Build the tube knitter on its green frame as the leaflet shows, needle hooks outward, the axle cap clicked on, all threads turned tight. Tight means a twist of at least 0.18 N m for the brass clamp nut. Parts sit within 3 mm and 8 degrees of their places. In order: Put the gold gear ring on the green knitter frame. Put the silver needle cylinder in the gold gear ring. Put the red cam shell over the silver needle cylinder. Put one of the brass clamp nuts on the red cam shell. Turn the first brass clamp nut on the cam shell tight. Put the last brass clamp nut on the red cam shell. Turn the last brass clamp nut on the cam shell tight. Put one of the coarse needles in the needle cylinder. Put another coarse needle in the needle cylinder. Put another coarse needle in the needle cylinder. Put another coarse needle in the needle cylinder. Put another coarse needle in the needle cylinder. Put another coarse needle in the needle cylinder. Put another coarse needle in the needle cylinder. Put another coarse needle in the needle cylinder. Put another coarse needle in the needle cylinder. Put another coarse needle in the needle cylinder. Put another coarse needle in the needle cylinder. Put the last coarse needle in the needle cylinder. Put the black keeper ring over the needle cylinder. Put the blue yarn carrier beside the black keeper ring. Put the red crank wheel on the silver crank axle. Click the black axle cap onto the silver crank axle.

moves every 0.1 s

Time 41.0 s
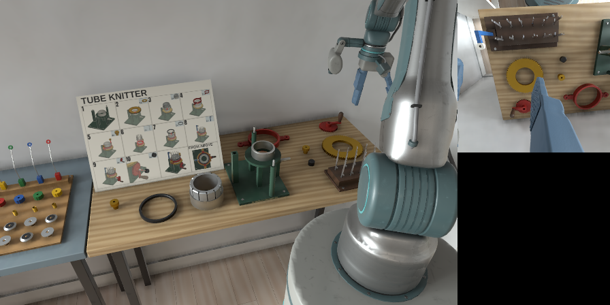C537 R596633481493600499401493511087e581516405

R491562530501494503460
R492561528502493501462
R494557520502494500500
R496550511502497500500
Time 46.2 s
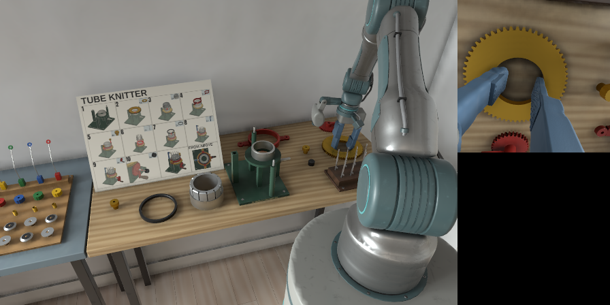C537 R594682497491600501400491501040e585548433

R498503498499500501495
R501504500499500501500
hold
hold
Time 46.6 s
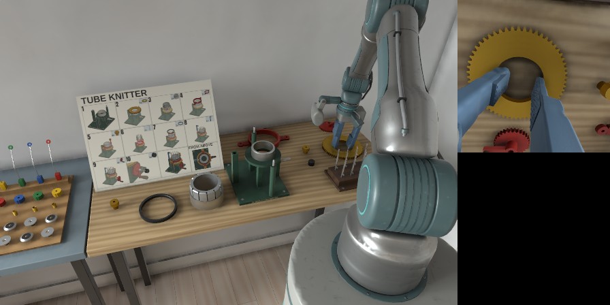C537 R594682497492600501400492501035e585548433

hold
R498499498500500501494
hold
R499499498
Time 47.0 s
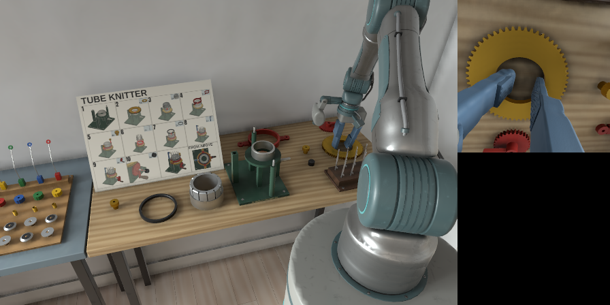C537 R594683497491600501400491501029e585548433

R499500498
R498501497
R498502497
R498502497
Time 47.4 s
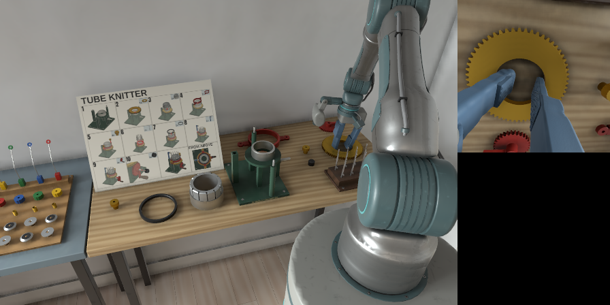C537 R594683496490600501400490501029e586549433

R498501498499501500500
hold
R498499499500500500500
hold
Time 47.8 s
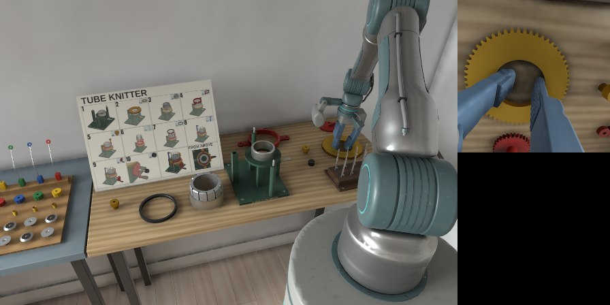C537 R594684496490600500400490501029e586549433

hold
R498499499500500500520
hold
hold
hold
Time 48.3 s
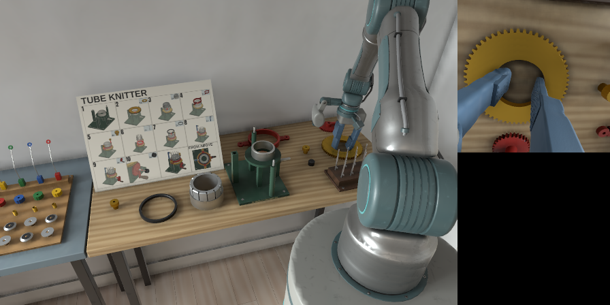C537 R594684496490600500400490501035e585549433

hold
hold
hold
hold
hold
hold
hold
hold
hold
hold
hold
hold
hold
hold
hold
hold
hold
hold
hold
hold
hold
hold
hold
hold
hold
hold
hold
hold
hold
hold
hold
hold
hold
hold
hold
hold
hold
hold
hold
hold
hold
hold
hold
hold
hold
hold
hold
hold
hold
hold
R502498499
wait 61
R500498499
hold
R499497499
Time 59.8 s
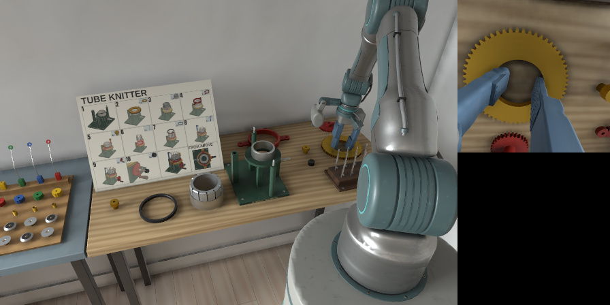C537 R593684496490600500400490501038e585549433

hold
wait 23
R500493499
R500489499
R500484499
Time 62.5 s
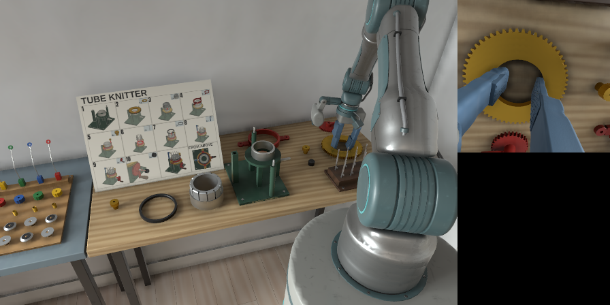C537 R593683496490599500401490501039e585548433

R500483499
R500487500
hold
hold
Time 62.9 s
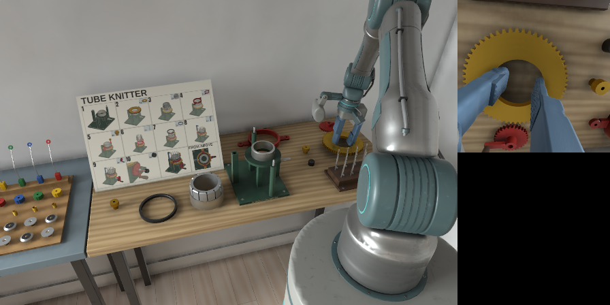C537 R593679496490599500401490501039e585546432

hold
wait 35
R497491498
R492485496500501500500
R481479491501502500500
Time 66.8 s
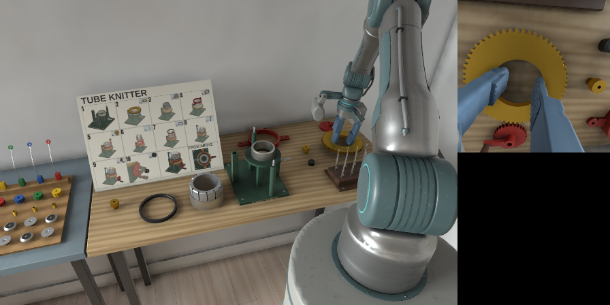C537 R592677495489599500401489502039e584544431

R470475485501504500500
R457471480501505500500
R450468477501505501500
R446467476501505501500
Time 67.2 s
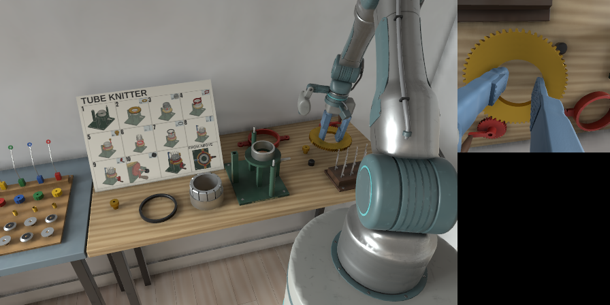C537 R575667487488599503401488508039e575531423

R446466475500505500500
R446465475498503500500
R446464475497501500500
R446467475497502500500
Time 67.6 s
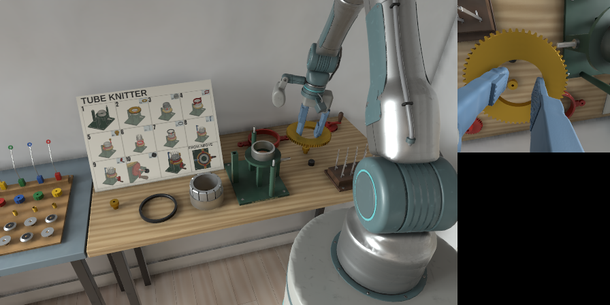C537 R553654476488599502402487514039e564520411

R445472473497503499500
R445479471498504499500
R446484470500505499500
R452491472501506499500
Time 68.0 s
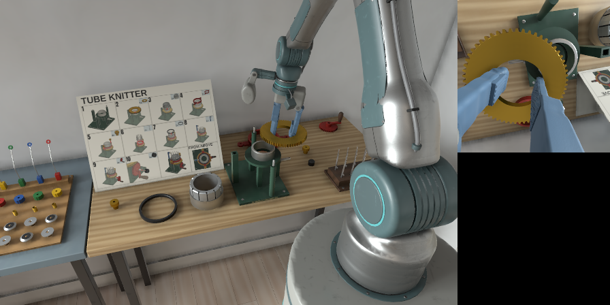C537 R533646466489599500402489519039e553513400

R461497477501506499500
R475502485500504499500
R487504492500502499500
R496502497
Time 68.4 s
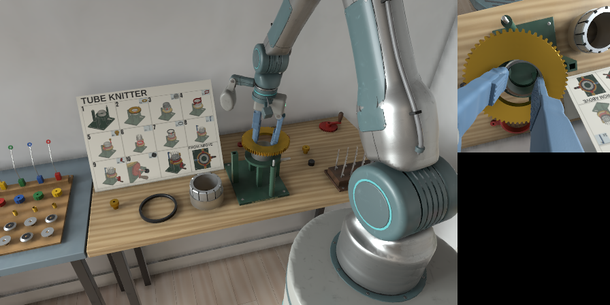C537 R518647457490599503404490526039e547512396

hold
hold
R501496499
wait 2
R501496499500500500500
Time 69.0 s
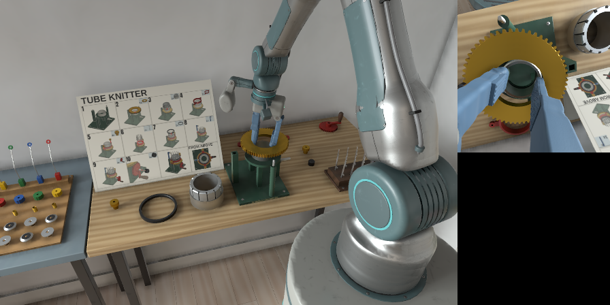C537 R518648457490599503404490526039e547512397

hold
hold
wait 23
R499501500500500501500
R498506501500500503500
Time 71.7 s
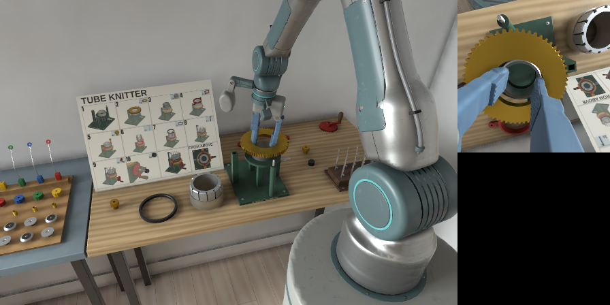C537 R517649457489599503404489526039e547512397

R499507501
R501504500
R501500498
R501498498501500500490
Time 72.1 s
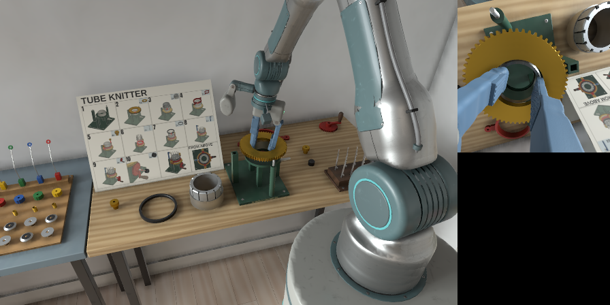C537 R517652458487599503404487526039e546514399

R501498498501500500490
R501498498500500500490
R500498499
R500499499500500500504
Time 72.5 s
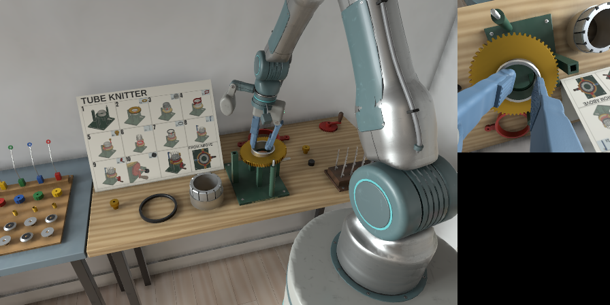C537 R517651457487599503404486526029e546514399

hold
hold
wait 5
R502498499
R503498499
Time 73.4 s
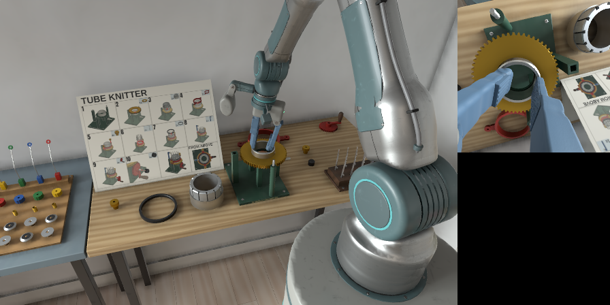C537 R517652457487599503404487526033e546514399

hold
hold
hold
R500492499
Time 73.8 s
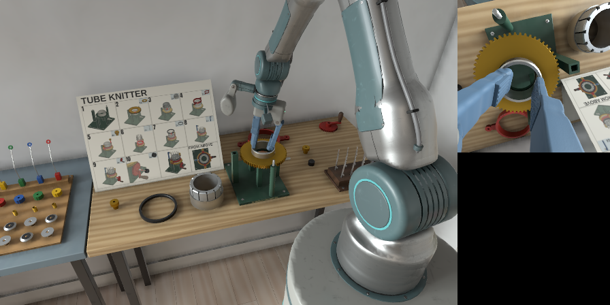C537 R517651457487599503404487526033e547514399

R500486499
R497481497
R492481494500501499500
R480487489500503498500
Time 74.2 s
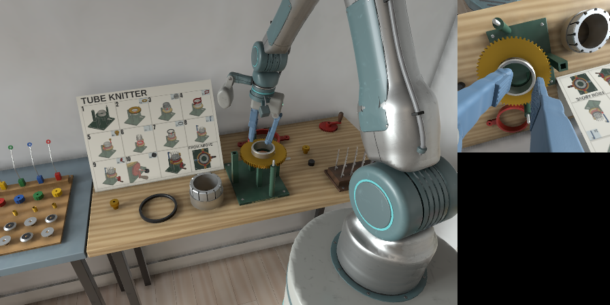C537 R515644456488599503405487527033e547511395

R468495483499504496500
R455503477498504495500
R447509473498504494489
R444517472498503495500
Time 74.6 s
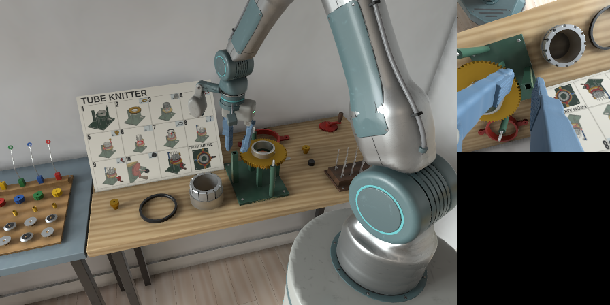C537 R495647446496600502406496533024e537512391

R445521475498503497500
R453522479498503498500
R462519484499502499500
R475516489500502500500
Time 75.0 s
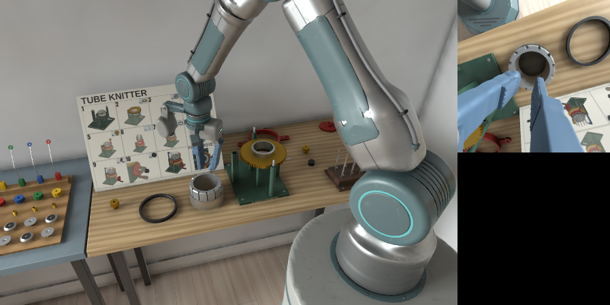C537 R476656437500600500407500536022e522520392

R487511494
R496505497
R500501499
hold
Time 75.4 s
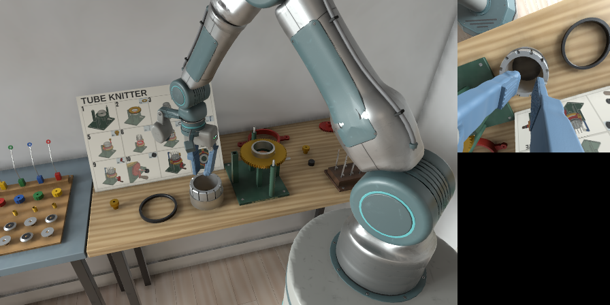C537 R474659436500600500407500537022e518522393

hold
R501503499
R501510500
R502519500
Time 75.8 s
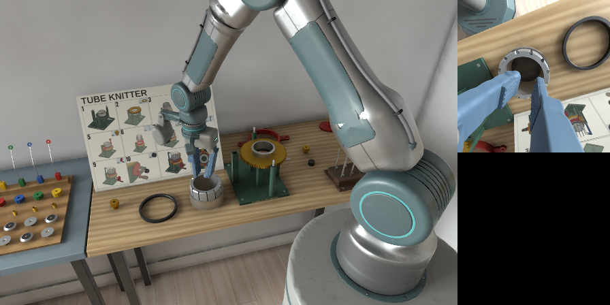C537 R474661436499600500407499537022e518523394

R502526501
R501527500
R499525500
R498517500
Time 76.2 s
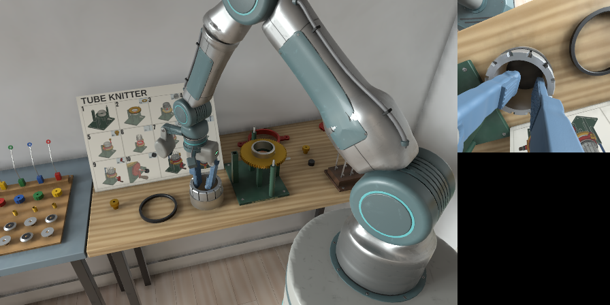C537 R474673437500600500407500537022e513530398

R497510501
R498504501
hold
R500500499500500499500
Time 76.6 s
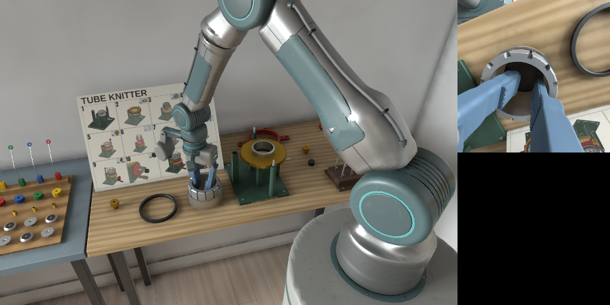C537 R473675438499600500407499537022e511532400

R501499499500500499540
R501499499500500500540
R501499499500500500540
R501499499500500500540
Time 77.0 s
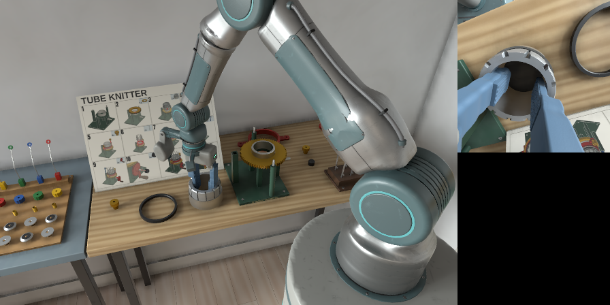C537 R473675438500600500407500537037e511532400

R501499498500500500540
R502499498500500500540
R502499498500500500540
R501499499500500500540
R501499499500501500540
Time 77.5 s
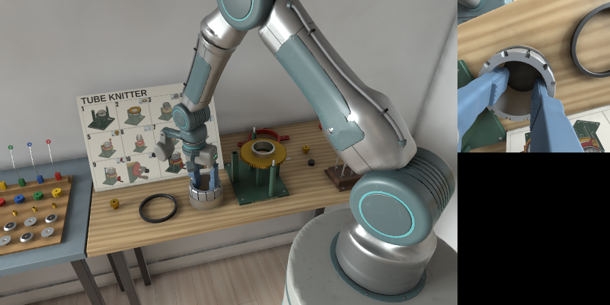C537 R473675437500600500407500537038e511532400

R501499499500501500540
R501499499500500500540
R501499499500500500540
R501499499500500500540
R501499499500500500540
R501499499500500500540
R501499499500500500540
R501499499500500500540
R501499499500500500540
R501499499500500500540
R501499499500500500540
R501499499500500500540
R501499499500500500540
R501499499500500500540
R501499499500500500540
R501499499500500500540
R501499499500500500540
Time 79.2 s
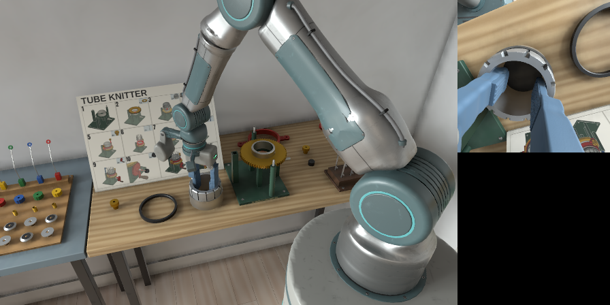C537 R473675437500600500407500537039e511532400

R501499499500500500540
R501499499500500500540
R501499499500500500540
R501499499500500500540
R501499499500500500540
R501499499500500500540
R501499499500500500540
R501499499500500500540
R501499499500500500540
R501499499500500500540
R501499499500501500540
R501499499500501500540
R501499499500500500540
R501499499500500500540
R501499499500500500540
R501499499500500500540
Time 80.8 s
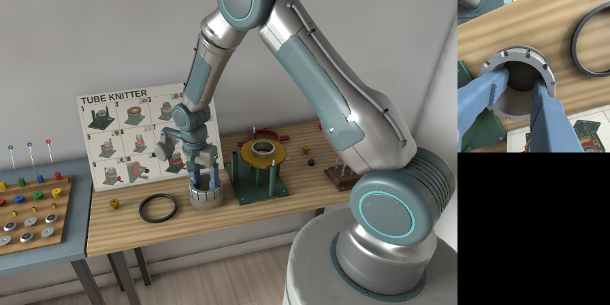C537 R473675437500600500407500537039e511532400

R500499499500500500540
R500499499500500500540
R501499499500500500540
R501499499500500500540
R501499499500500500540
R501499499500500500540
R501499499500500500540
R501499499500500500540
R501499499500500500540
R501499499500500500540
R501499499500500500540
R501499499500500500540
R501499499500500500540
R501499499500500500540
R501499499500500500540
R501499499500500500540
R501499499500500500540
R501499499500500500540
R501499499500500500540
R501499499500500500540
R501499499500500500540
R501499499500500500540
R501499499500500500540
R501499499500500500540
R501499499500500500540
R501499499500500500540
R501499499500500500540
R501499499500500500540
R501499499500500500540
R501499499500500500540
R501499499500500500540
R501499499500501500540
R501499499500501500540
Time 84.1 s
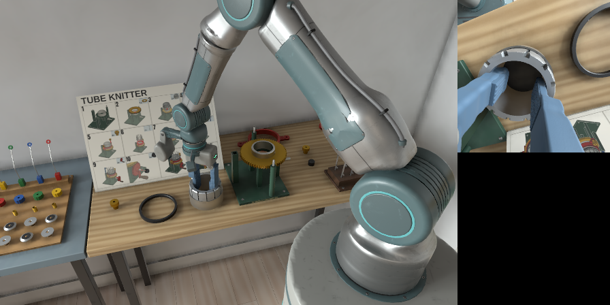C537 R473675437500600500407500537039e511532400

R501499499500500500540
R500499499500500500540
R501497499500500500540
R501492499500500500540
R501484499500500500540
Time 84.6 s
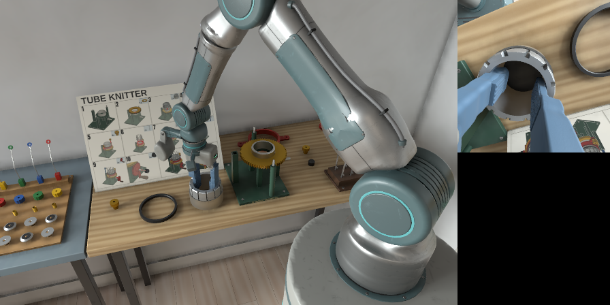C537 R473674437500600500407500537039e511532399

R504471497500500500540
R509460494499501499540
R518450491498501499540
R527446490498500499540
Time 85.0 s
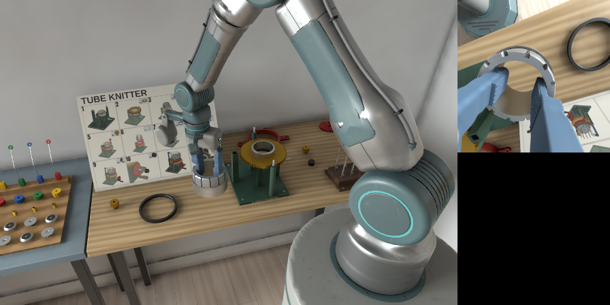C537 R478658435500600498408501538039e519522393

R536446494497498499540
R543451500497497499540
R548461513498495499540
R550472524499493499540
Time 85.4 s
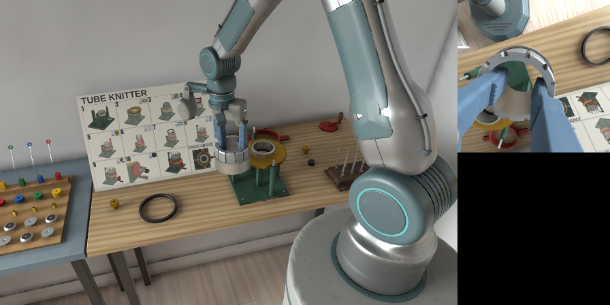C537 R496640438501600496406502533039e535510386

R549483535500494499540
R546491539502495500540
R539497537503497501540
R531501530503498501540
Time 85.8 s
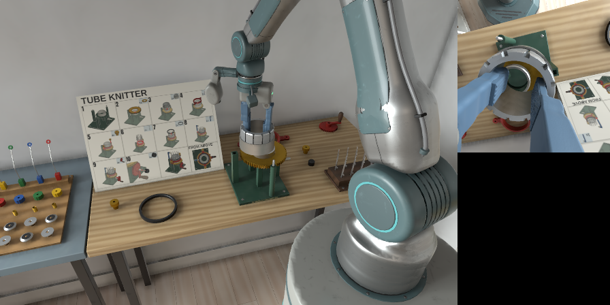C537 R513638454499600498404500527039e544510390

R520504520503499500540
R511506510502499499540
R505503504501500499540
R502499501500500499540
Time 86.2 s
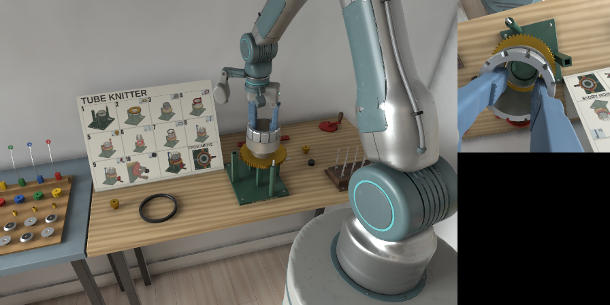C537 R517640458500600500403500526039e545511394

R501497500500500500540
R501497499500500500540
R501497499500500500540
R501497499500500499540
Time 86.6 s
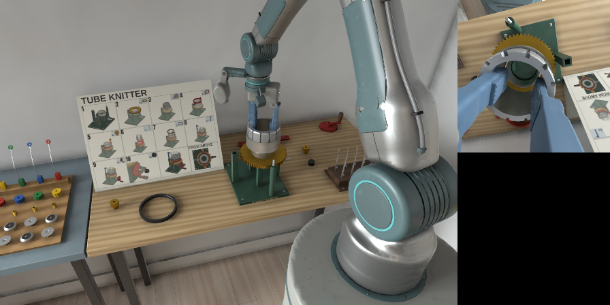C537 R517640458499600500403499526039e545511394

R501497499500500499540
R501497499500500500540
R501497499500500500540
R501497499500500500540
R501497499500500500540
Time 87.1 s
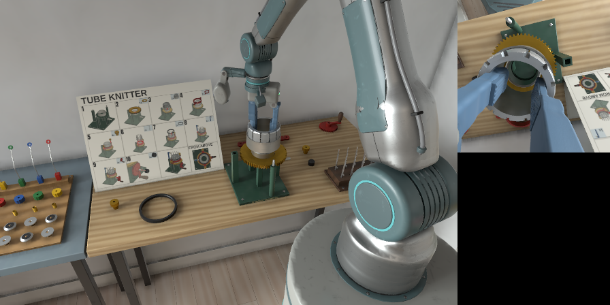C537 R517640458499600500403500526039e545511394

R501497499500500500540
R501497499500500499540
R501497499500500499540
R501497499500500500540
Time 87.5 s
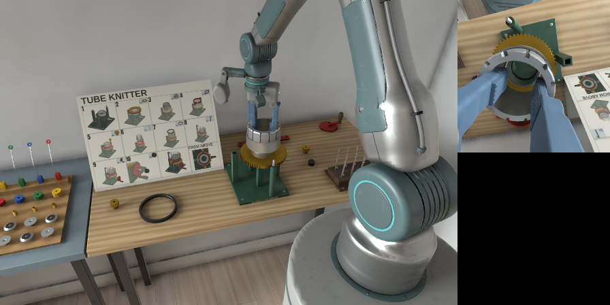C537 R517640458500600500403500526039e545511394

R501497499500500500540
R501497499500500500540
R501497498500500500540
R501497498500500500540
R501497499500500500540
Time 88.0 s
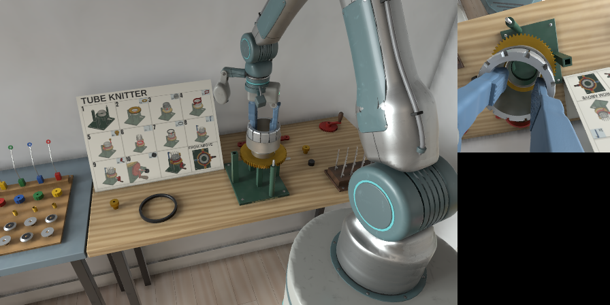C537 R517640458499600500403499526039e545511394

R501497499500500499540
R501497499500500499540
R501497499500500500540
R501497499500500500540
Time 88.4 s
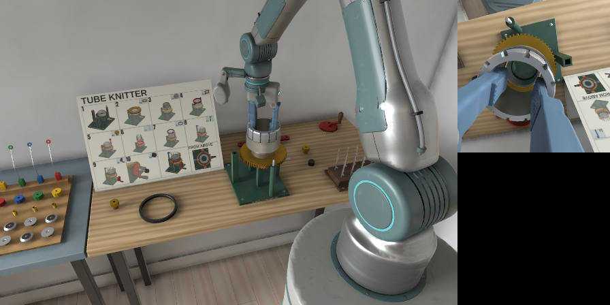C537 R517640458500600500403500526039e545511394

R501497499500500500540
R501497499500500500540
R501497499500500500540
R501497499500500499540
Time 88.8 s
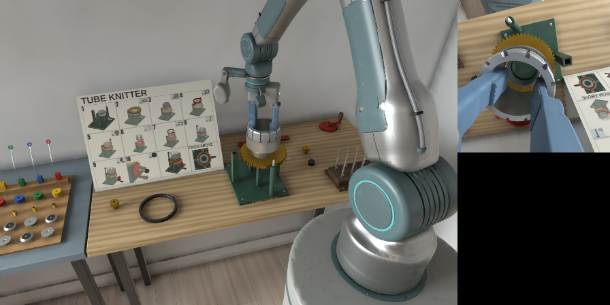C537 R517640458499600500403499526039e545511394

R501497499500500499540
R501497499500500500540
R501497498500500500540
R501500498500500500540
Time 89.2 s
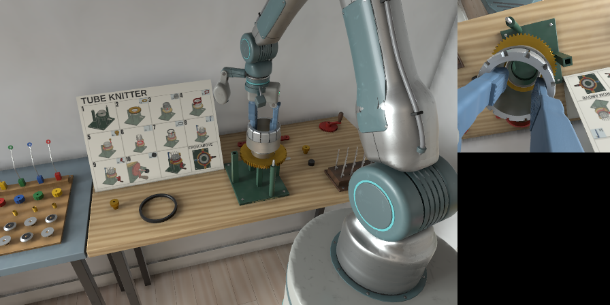C537 R517640458500600500403500526039e545511394

R501505499500500499540
R501509499500500499540
R501510499500500499540
R501510499500500499540
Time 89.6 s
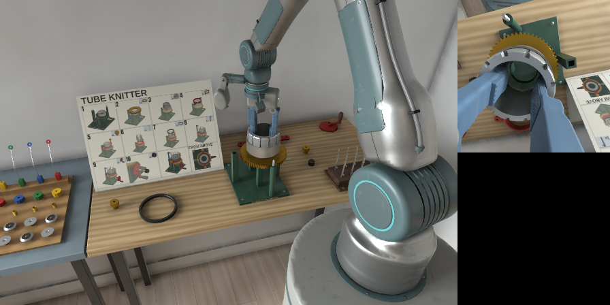C537 R517645458500600500403500526039e544513397

R501510499500500500540
R501507499500500500540
R501502499500500500540
R500499499500500500540
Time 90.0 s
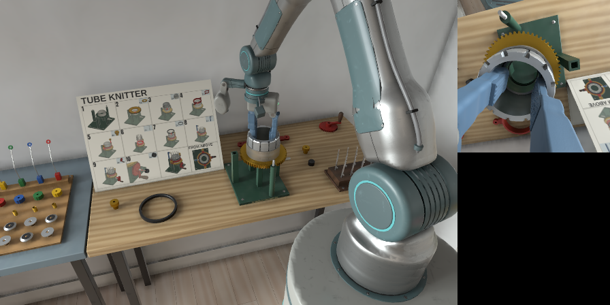C537 R517648458500600500403500526039e543514399

R501499499500500500540
R501499499500500499540
R501499499500500499540
R501499499500500500540
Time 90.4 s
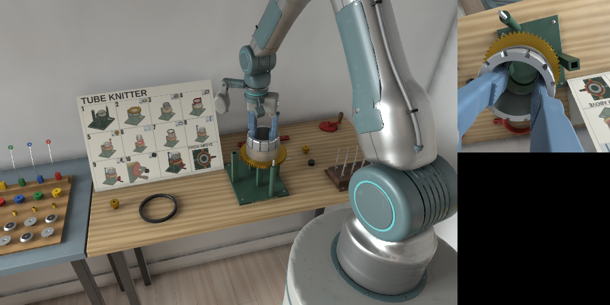C537 R517648458500600500403500526039e543514399

R501499499500500500540
R501499499500500499540
R501499499500499499540
R501499499500499500540
